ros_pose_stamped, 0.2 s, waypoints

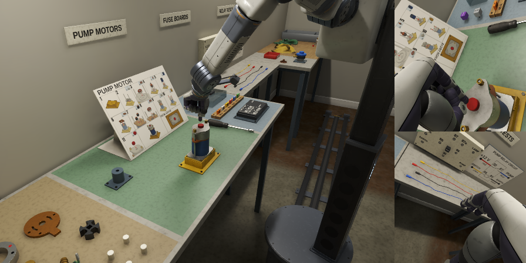R 306 -470 496, 0 0 -100, 100 0 0, 96, tips 15 -12 123, 21 106 124, 4 106 125, -13 107 122, -28 104 102. L 331 520 185, 3 -2 -100, -85 52 -3, 0, tips 22 -45 81, 17 -49 125, 6 -44 75, -10 -40 67, -22 -39 60. Camera -264 1165 608, 60 -64 -48, -73 -69 0
right_pose: {position: {x: 0.3056, y: -0.4698, z: 0.4960}, orientation: {x: -0.707, y: -0.707, z: 0.000, w: 0.000}}
right_gripper: {position: 0.0960}
right_thumb: {thumb_x: 0.0149, thumb_y: -0.0120, thumb_z: 0.1231}
right_index: {index_x: 0.0211, index_y: 0.1057, index_z: 0.1242}
right_middle: {middle_x: 0.0039, middle_y: 0.1063, middle_z: 0.1253}
right_ring: {ring_x: -0.0126, ring_y: 0.1067, ring_z: 0.1216}
right_little: {little_x: -0.0281, little_y: 0.1044, little_z: 0.1022}
left_pose: {position: {x: 0.3313, y: 0.5199, z: 0.1845}, orientation: {x: -0.488, y: 0.873, z: -0.013, w: 0.007}}
left_gripper: {position: 0.0000}
left_thumb: {thumb_x: 0.0217, thumb_y: -0.0445, thumb_z: 0.0805}
left_index: {index_x: 0.0171, index_y: -0.0492, index_z: 0.1249}
left_middle: {middle_x: 0.0061, middle_y: -0.0437, middle_z: 0.0747}
left_ring: {ring_x: -0.0099, ring_y: -0.0401, ring_z: 0.0666}
left_little: {little_x: -0.0221, little_y: -0.0386, little_z: 0.0604}

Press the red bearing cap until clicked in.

right_pose: {position: {x: 0.3056, y: -0.4691, z: 0.4960}, orientation: {x: -0.706, y: -0.708, z: 0.000, w: 0.000}}
left_pose: {position: {x: 0.3303, y: 0.5198, z: 0.1805}, orientation: {x: -0.487, y: 0.871, z: -0.053, w: 0.029}}
left_thumb: {thumb_x: 0.0214, thumb_y: -0.0441, thumb_z: 0.0804}
left_index: {index_x: 0.0177, index_y: -0.0474, index_z: 0.1243}
left_middle: {middle_x: 0.0061, middle_y: -0.0437, middle_z: 0.0746}
left_ring: {ring_x: -0.0099, ring_y: -0.0402, ring_z: 0.0667}
left_little: {little_x: -0.0219, little_y: -0.0387, little_z: 0.0600}
